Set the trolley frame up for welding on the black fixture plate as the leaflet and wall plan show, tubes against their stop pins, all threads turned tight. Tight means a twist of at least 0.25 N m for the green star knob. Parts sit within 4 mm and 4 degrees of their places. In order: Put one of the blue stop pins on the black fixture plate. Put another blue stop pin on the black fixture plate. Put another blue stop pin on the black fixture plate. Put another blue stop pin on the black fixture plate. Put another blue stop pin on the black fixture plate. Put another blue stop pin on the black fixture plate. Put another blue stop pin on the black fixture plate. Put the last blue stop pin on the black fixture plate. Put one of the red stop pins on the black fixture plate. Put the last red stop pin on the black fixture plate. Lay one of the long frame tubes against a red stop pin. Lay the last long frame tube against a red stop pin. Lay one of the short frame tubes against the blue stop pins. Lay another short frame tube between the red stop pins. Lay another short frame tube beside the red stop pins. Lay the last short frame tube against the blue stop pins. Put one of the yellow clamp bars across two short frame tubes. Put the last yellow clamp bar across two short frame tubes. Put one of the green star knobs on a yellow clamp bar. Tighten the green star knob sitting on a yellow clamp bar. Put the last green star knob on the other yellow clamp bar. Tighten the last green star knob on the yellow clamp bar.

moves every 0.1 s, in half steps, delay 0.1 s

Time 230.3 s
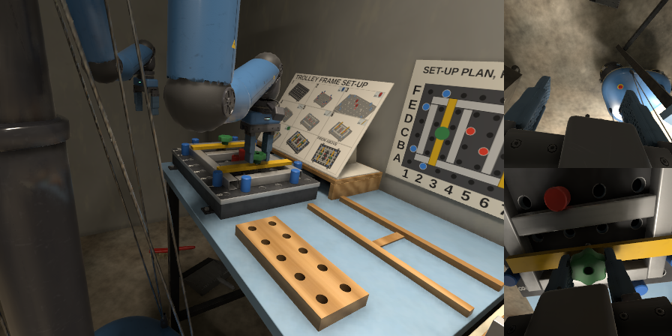C519 R510554426500600500589500545042e483507352 L399548530500600500582500442094e399502452

R498498501500616500500
R498498501500616500500
R498498501500614500500
R498498501500614500500
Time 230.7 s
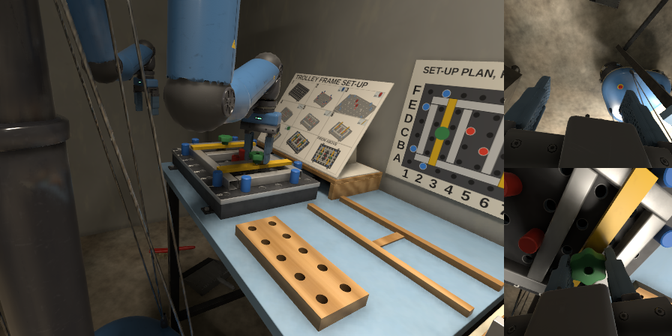C519 R510554426500600500591500459042e483507351 L399548530500600500582500442094e398502452

R498498501500616500500
R498498501500616500500
R498498501500616500500
R498498501500616500500
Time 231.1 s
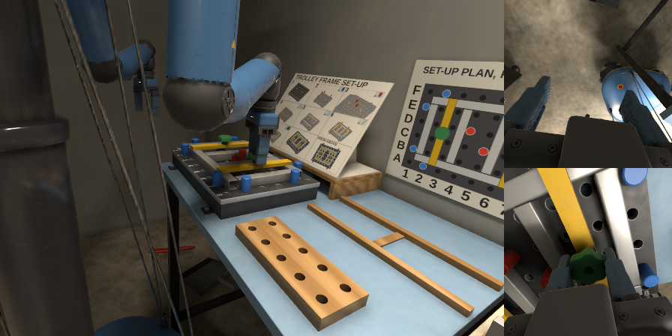C519 R510554426500600500515500401042e483507351 L399548530500600500582500442094e398502452

R498498501500616500500
R498498501498616501500
R498498501498614501500
R498498501500614500500
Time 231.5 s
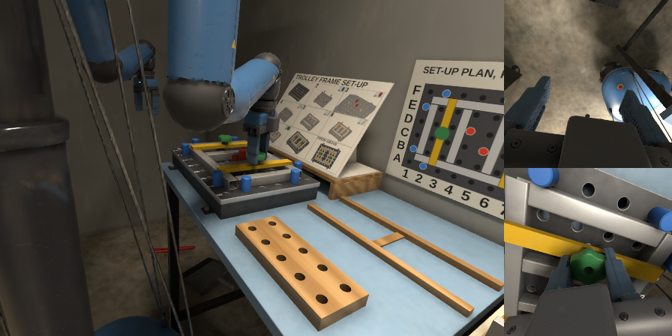C519 R510554426500600500441500419042e483507351 L399548530500600500582500442094e398502452

R498498501500616500500
R498498501500616500500
R498498501500608500500
R498498501501566502500
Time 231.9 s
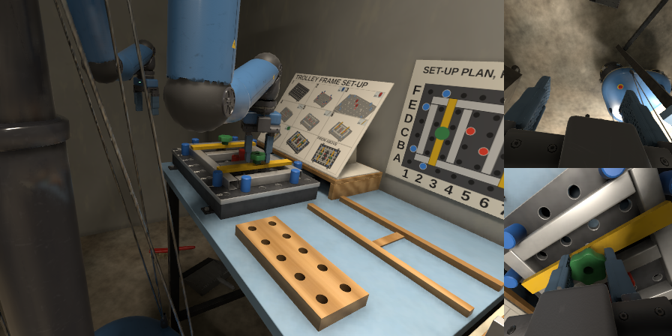C519 R510554426500600500400500494042e483507351 L399548530500600500582500442094e398502452

R498498501501522502500
hold
hold
R498498501500490500510
